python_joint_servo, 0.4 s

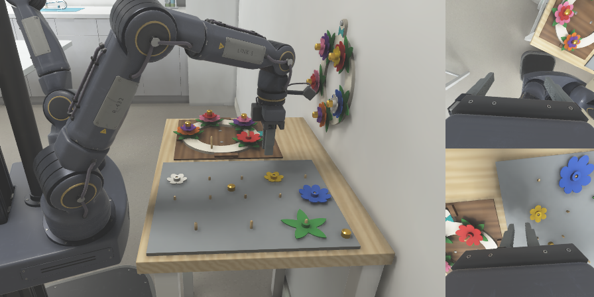R joints -15 31 -8 79 -16 74 31, 521 -194 69, 0 0 -100, -31 -95 0, 23. L joints -17 -11 -2 91 -20 104 10, 299 278 252, 0 0 -100, 0 -100 0, 110. Torso joints 401. Base. Camera 127 -875 473, 33 82 -47, 93 -37 1
right.servo_j([-0.258, 0.537, -0.146, 1.378, -0.283, 1.289, 0.536])
right.gripper.move(0.023)
left.servo_j([-0.291, -0.186, -0.035, 1.581, -0.355, 1.823, 0.181])
left.gripper.move(0.110)
torso.move(0.401)
base.move(0.000, 0.000, 0.000)

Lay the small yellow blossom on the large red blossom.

right.servo_j([-0.163, 0.502, -0.169, 1.419, -0.286, 1.246, 0.426])
